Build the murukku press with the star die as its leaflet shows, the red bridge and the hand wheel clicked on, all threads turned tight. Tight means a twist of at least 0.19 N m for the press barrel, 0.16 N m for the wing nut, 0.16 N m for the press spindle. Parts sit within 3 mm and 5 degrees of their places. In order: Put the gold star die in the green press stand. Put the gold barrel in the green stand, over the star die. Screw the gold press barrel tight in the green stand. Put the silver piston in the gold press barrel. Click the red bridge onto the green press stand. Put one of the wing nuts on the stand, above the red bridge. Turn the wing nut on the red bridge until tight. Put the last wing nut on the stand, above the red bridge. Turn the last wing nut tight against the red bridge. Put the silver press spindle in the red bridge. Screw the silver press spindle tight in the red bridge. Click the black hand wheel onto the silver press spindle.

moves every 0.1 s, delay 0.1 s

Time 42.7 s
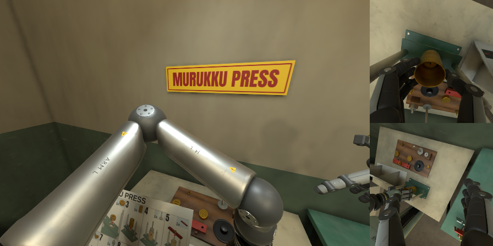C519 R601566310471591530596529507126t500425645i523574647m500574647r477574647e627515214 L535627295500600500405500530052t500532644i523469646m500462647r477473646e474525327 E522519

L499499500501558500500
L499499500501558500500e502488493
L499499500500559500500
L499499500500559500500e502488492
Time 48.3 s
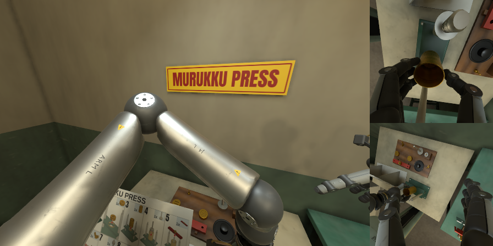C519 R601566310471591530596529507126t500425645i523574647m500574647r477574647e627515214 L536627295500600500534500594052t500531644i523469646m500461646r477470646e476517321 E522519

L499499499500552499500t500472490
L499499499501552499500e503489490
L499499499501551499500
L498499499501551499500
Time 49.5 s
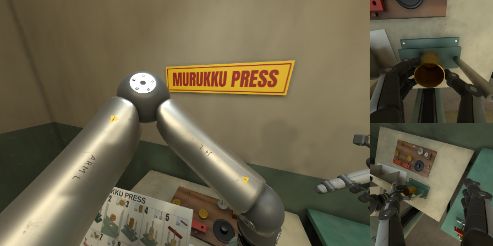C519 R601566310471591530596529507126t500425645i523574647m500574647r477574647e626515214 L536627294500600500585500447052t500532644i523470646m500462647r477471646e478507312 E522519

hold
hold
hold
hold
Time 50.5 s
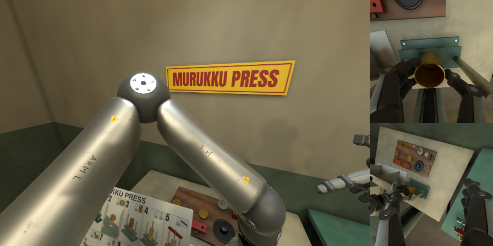C519 R601566310471591530596529507126t500425645i523574647m500574647r477574647e627515214 L536627294499600500586500449056t500534644i523469646m500460647r477468646e479507312 E522519

Lt500502500i500497500m500497500r500498500
Lt500507500i500491500m500493500r500492500
Lt500509501i500489500r500489500
Lt500507500i500492500m500497500r500492500
Lt500504500i500497500r500497500
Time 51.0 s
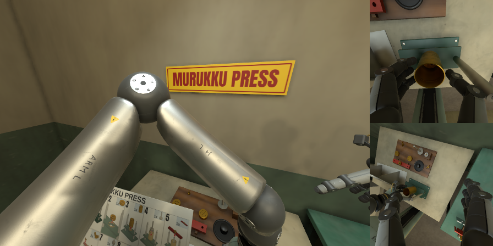C519 R601566310471591530596529507126t500425645i523574647m500574647r477574647e627515214 L536627294499600500586500449068t500540645i523460646m500454647r477460647e478507313 E522519

Lm500502500
Lt500502500
Lm500503500
Lm500503500
Lm500503500
hold
L499499499500498500500
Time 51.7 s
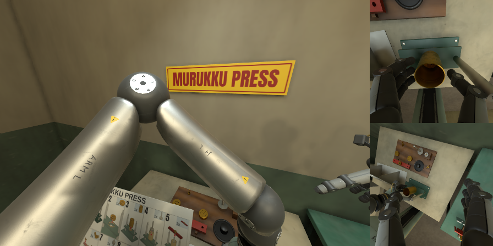C519 R601566310471591530596529507126t500425645i523574647m500574647r477574647e627515214 L536627294500600500586500449067t500543645i523459646m500458647r477459647e478507313 E522519

L498499499500482500500
L498499499500462499500e498506507
L500500500500452499500
L499500501500450501500
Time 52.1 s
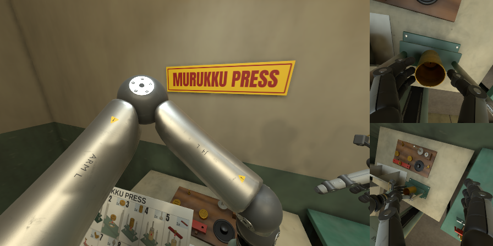C519 R601566310471591530596529507126t500425645i523574647m500574647r477574647e627515214 L536627294501600500599499483067t500543645i523459646m500458647r477459647e477509314 E522519

L499499501499450501500t500500501
L498499501499450500500t500499500e497509508
L497499500500450500500t500499500
L497499500500450500500t500499500i500501500m500501500r500501500
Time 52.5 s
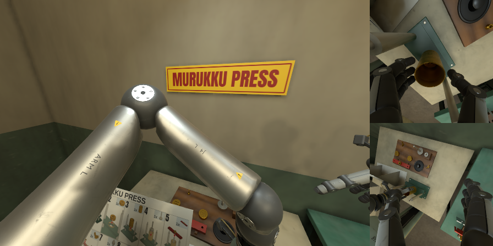C519 R601566310471591530596529507126t500425645i523574647m500574647r477574647e627515214 L536627294501600500584499555067t500543645i523459646m500458647r477459647e476513318 E522519

L498500500499451500500t500496500i500505500m500505500r500505500e499510508
L498500500499450500500t500492500i500508500m500508500r500508500
L498499500499450500500t500489500i500506500m500510500r500510500
L498499500499453500500t500495500i500505500m500500499r500505500
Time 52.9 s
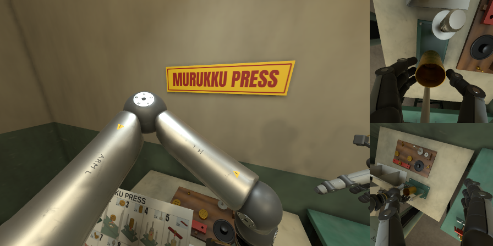C519 R601566310471591530596529507126t500425645i523574647m500574647r477574647e627515214 L535627295501600500524500597058t500539645i523464646m500463647r477464647e475517322 E522519

L498500500500469500500t500499500i500505500m500499500r500504500e500505502
Lt500491498m500507499r500504499
Lt500479495i500509498m500514498r500509498
L499499499500500500500t500470490i500513497m500519497r500514497
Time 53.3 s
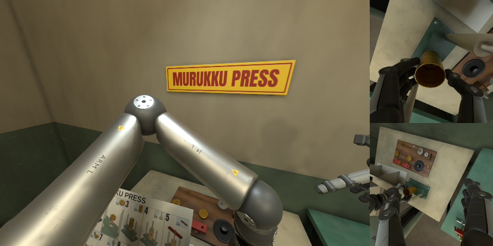C519 R601566310471591530596529507126t500425645i523574647m500574647r477574647e627515214 L535627295501600500488500599054t500534645i523469646m500462647r477470646e475519323 E522519

hold
L499499499500501500500t500470489i500513497m500521496r500515497
L499498499500508500500
L499498499500517500500
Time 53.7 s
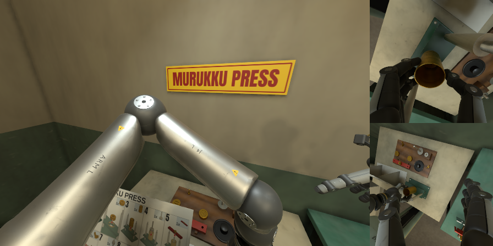C519 R601566310471591530596529507126t500425645i523574647m500574647r477574647e627515214 L535627295501600500490500599052t500533644i523471646m500463647r477471646e475519323 E522519

L500499498501521500500m500522496
L499499498501521500500
L497499499500493500500
L496500500i500515497r500509498
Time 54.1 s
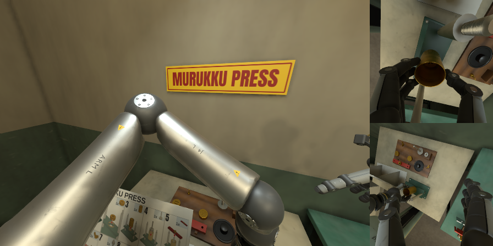C519 R601566310471591530596529507126t500425645i523574647m500574647r477574647e626515214 L536627295501600500513500599052t500533644i523470646m500463647r477474646e475518322 E522519

hold
hold
hold
Lt500479494i500510499m500519497r500505499
Lt500492501i500495502m500506502r500493502
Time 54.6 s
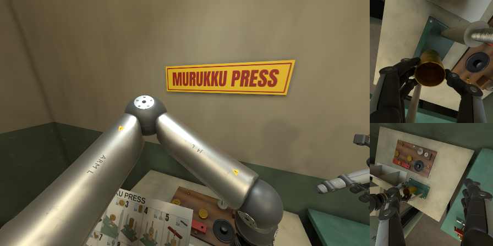C519 R601566310471591530596529507126t500425645i523574647m500574647r477574647e626515214 L535627295501600500501500600052t500533644i523470646m500463647r477473646e475519323 E522519

Lt500514506i500464502m500488504r500460502
Lt500537503i500438489m500469501r500434489
Lt500540498i500443484m500470498r500443485
Lt500530495i500463482m500478496r500463481
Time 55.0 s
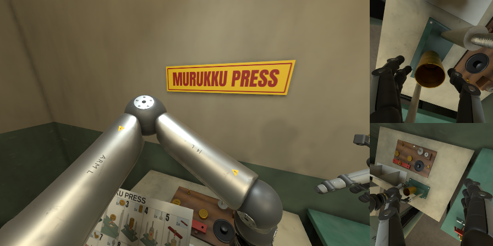C519 R601566310471591530596529507126t500425645i523574647m500574647r477574647e627515214 L535627295501600500501500600093t500553650i523425645m500442650r477424646e475519323 E522519

Lm500489497r500483488
Li500491493r500491493
hold
L498492499t500498500m500503500r500497498
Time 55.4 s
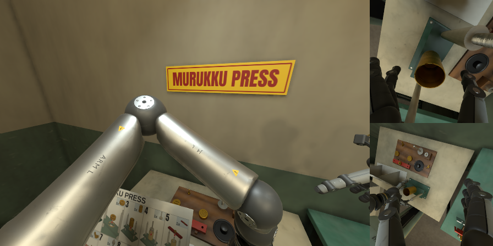C519 R601566310471591530596529507126t500425645i523574647m500574647r477574647e627515214 L535627295501600500500500600126t500574645i523399630m500427647r477399630e475519323 E522519

L499480499t500494500m500507500
L503475507501507499500t500491500m500510500e492483492
L510477519504521499500t500490499m500511499
L516480533507532498500t500491499m500511499
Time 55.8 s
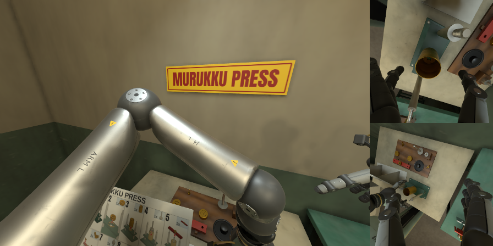C519 R601566310471591530596529507126t500425645i523574647m500574647r477574647e627515214 L536619297501600501509498600113t500567646i523397629m500436647r477397629e473515322 E522519

L520485543510539498500t500493500m500510500
L519489551514543499500t500494500m500510500e504486486
L514494554517546501500t500494500m500511500e504488487
L509499554519548503500t500493499m500511500e503492491
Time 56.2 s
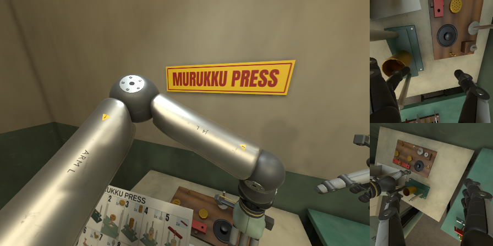C519 R601566310471591530596529507126t500425645i523574647m500574647r477574647e627515214 L545614317507599515563484576091t500558645i523397629m500449647r477397629e473508316 E522519

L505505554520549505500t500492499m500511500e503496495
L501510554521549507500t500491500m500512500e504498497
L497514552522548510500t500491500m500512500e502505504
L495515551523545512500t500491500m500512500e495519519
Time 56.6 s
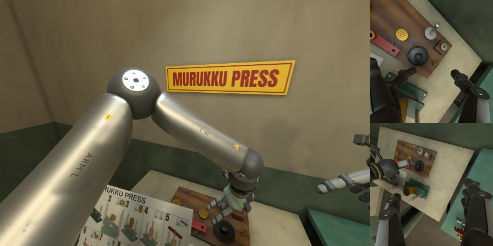C519 R601566310471591530596529507126t500425645i523574647m500574647r477574647e627515214 L548616341516592534597479509069t500550645i523397629m500463647r477397629e474506313 E522519

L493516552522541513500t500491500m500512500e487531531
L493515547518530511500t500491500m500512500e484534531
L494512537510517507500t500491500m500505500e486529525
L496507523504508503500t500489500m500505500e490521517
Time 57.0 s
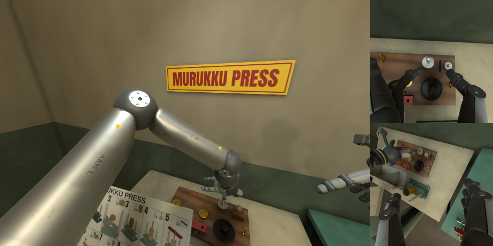C519 R601566310471591530596529507126t500425645i523574647m500574647r477574647e627515213 L546622362523585548589501455045t500540645i523397629m500477647r477397629e470515323 E522519

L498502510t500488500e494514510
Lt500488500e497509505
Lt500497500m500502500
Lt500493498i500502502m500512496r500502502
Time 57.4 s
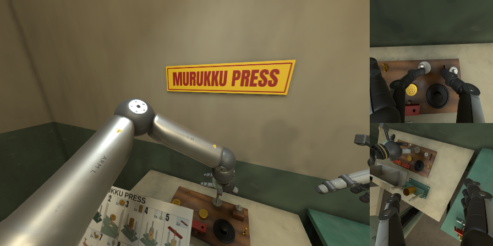C519 R601566310471591530596529507126t500425645i523574647m500574647r477574647e627515213 L546624367524584549587504451030t500528645i523397629m500480647r477397629e466521328 E522519

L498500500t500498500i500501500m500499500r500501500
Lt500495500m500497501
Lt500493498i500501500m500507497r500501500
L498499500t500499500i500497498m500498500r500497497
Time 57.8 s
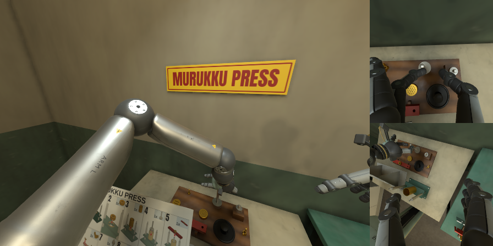C519 R601566310471591530596529507126t500425645i523574647m500574647r477574647e627515213 L546624367524584549587503451024t500524645i523401632m500482646r477401632e466522328 E522519

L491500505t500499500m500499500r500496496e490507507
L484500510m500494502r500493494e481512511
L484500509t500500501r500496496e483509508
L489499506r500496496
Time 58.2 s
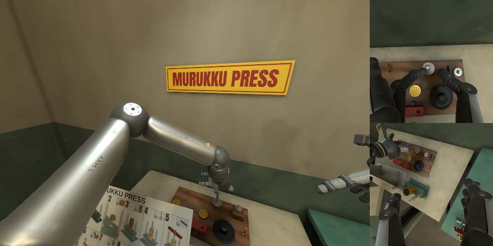C519 R601566310471591530596529507126t500425645i523574647m500574647r477574647e627515213 L542624370524584549587503451022t500522644i523398630m500482646r477400631e461524330 E522519

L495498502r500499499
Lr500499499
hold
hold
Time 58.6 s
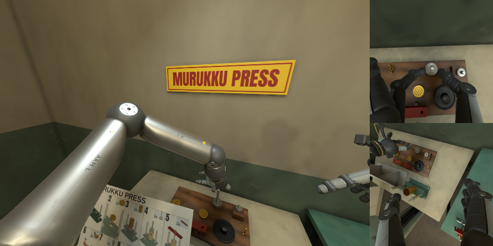C519 R601566310471591530596529507126t500425645i523574647m500574647r477574647e627515213 L540624371524584549587503451023t500522645i523398629m500481646r477398629e459525331 E522519

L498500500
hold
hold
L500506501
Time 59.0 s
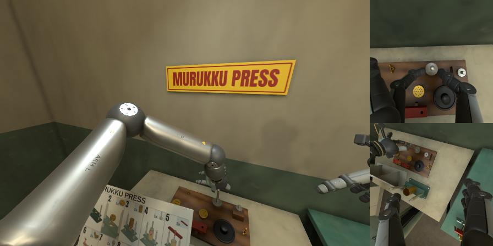C519 R601566310471591530596529507126t500425645i523574647m500574647r477574647e627515213 L540624371524584549587503451023t500522645i523398629m500481646r477398629e459525331 E522519

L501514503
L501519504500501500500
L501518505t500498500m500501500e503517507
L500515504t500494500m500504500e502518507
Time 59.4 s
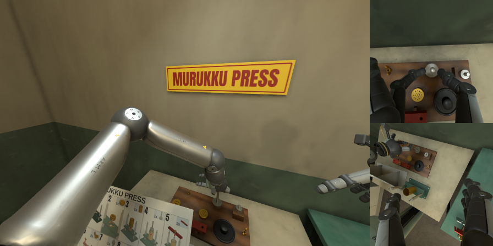C519 R601566310471591530596529507126t500425645i523574647m500574647r477574647e627515213 L541630373524584548587504451023t500522645i523398629m500481646r477398629e460528332 E522519

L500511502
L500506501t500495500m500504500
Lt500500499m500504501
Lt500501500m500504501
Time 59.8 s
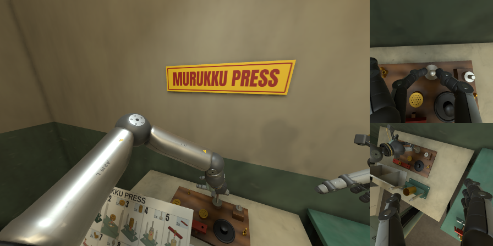C519 R601566310471591530596529507126t500425645i523574647m500574647r477574647e627515213 L541635374524584548587503450014t500517645i523398629m500485646r477398629e461533334 E522519

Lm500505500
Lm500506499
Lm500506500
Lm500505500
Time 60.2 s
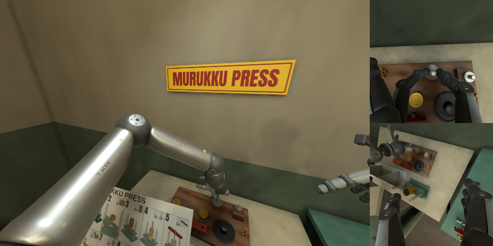C519 R601566310471591530596529507126t500425645i523574647m500574647r477574647e627515213 L541635374524584548587503450010t500518645i523398629m500490647r477398629e461533334 E522519

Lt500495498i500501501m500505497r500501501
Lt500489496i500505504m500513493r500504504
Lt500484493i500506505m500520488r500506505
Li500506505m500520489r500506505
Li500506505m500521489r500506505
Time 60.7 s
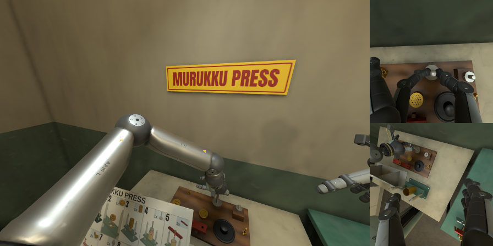C519 R601566310471591530596529507126t500425645i523574647m500574647r477574647e627515213 L541635374524584548587503450006t500516644i523401632m500492646r477400632e461533334 E522519

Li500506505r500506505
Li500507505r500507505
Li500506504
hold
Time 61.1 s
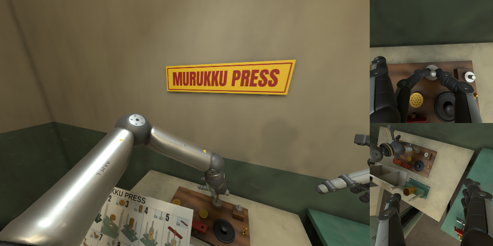C519 R601566310471591530596529507126t500425645i523574647m500574647r477574647e627515213 L541635374524584548587503450006t500516644i523408638m500492646r477408638e461533334 E522519

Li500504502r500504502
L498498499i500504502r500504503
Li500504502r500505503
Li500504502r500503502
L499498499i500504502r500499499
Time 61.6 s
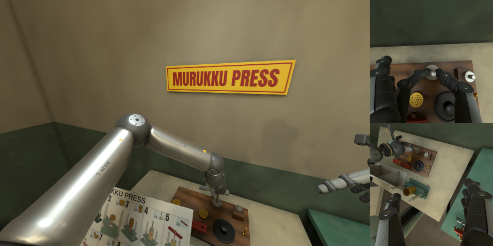C519 R601566310471591530596529507126t500425645i523574647m500574647r477574647e627515213 L541635374524584548587503450006t500516644i523415642m500492646r477414642e461533334 E522519

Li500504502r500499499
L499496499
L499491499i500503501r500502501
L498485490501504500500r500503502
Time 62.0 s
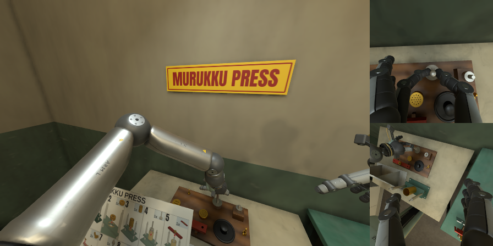C519 R601566310471591530596529507126t500425645i523574647m500574647r477574647e627515213 L541634373524584548587503450006t500516644i523419644m500492646r477415642e461533334 E522519

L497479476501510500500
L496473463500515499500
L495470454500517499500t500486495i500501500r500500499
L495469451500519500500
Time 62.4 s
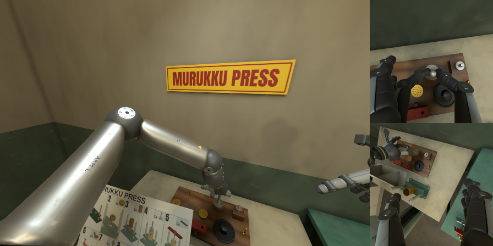C519 R601566310471591530596529507126t500425645i523574647m500574647r477574647e627515213 L541626364531584545580504440006t500516644i523422645m500492646r477417644e454527332 E522519

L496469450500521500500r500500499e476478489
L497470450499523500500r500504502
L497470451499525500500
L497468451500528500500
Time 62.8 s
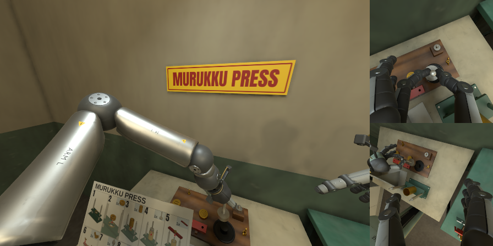C519 R601566310471591530596529507126t500425645i523574647m500574647r477574647e627515214 L539614343543583534558504418006t500516645i523423645m500492646r477419643e443517328 E522519

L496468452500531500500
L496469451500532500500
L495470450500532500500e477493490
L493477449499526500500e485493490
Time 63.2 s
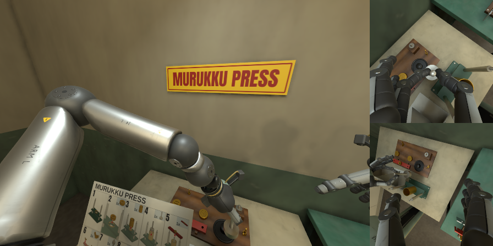C519 R601566310471591530596529507126t500425645i523574647m500574647r477574647e627515214 L539601322554583513517504402006t500516645i523423645m500492646r477422645e430514324 E522519

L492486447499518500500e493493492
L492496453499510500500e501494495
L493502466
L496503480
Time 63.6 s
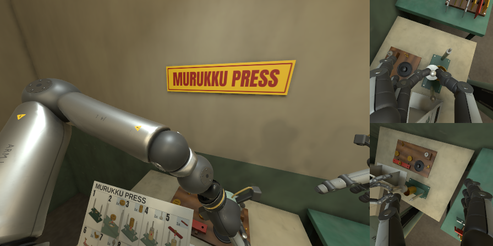C519 R601566310471591530596529507126t500425645i523574647m500574647r477574647e627515214 L536595300555584497489504401006t500516645i523423645m500492646r477422645e426510321 E522519

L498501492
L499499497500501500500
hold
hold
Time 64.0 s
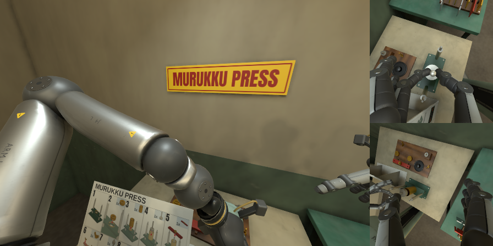C519 R601566310471591530596529507126t500425645i523574647m500574647r477574647e627515214 L535596295555584496488504401006t500516645i523423645m500492646r477422645e428509320 E522519

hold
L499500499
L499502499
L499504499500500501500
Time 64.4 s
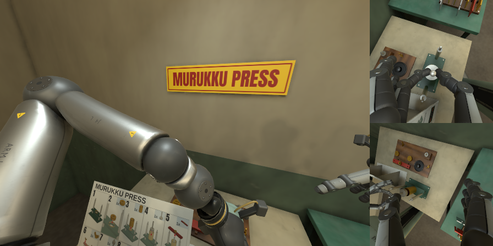C519 R601566310471591530596529507126t500425645i523574647m500574647r477574647e627515214 L535596295555584496487504401006t500516645i523423645m500492646r477422645e428509320 E522519

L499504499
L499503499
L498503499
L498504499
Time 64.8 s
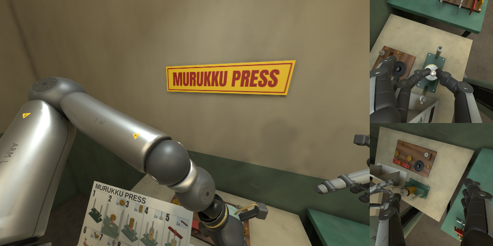C519 R601566310471591530596529507126t500425645i523574647m500574647r477574647e627515214 L535598295554584496487503401006t500516645i523423645m500492646r477422645e429509321 E522519

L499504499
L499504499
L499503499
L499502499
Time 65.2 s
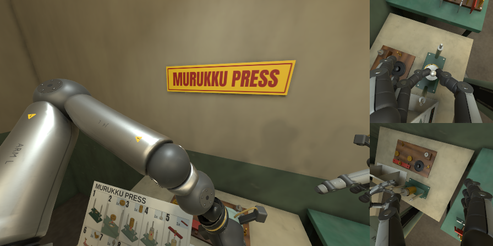C519 R601566310471591530596529507126t500425645i523574647m500574647r477574647e627515214 L535600295554584496487503401006t500516645i523423645m500492646r477422645e430510322 E522519

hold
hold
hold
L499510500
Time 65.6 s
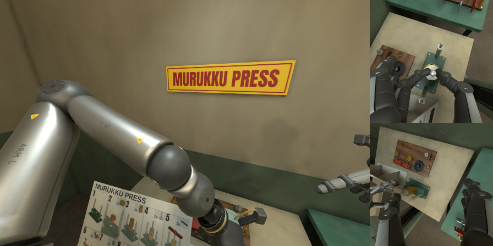C519 R601566310471591530596529507126t500425645i523574647m500574647r477574647e627515214 L535601294554584496487503401006t500516645i523423645m500492646r477422645e431511322 E522519

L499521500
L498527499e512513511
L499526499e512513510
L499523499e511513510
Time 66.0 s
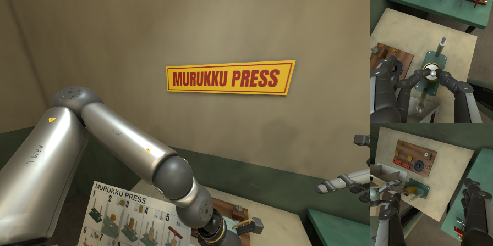C519 R601566310471591530596529507126t500425645i523574647m500574647r477574647e627515214 L535610295554584496487503401006t500516645i523423645m500492646r477422645e434514325 E522519

L498517500t500489496m500516492e507511508
L498508499t500496499m500506498
Lt500501500m500499500
hold
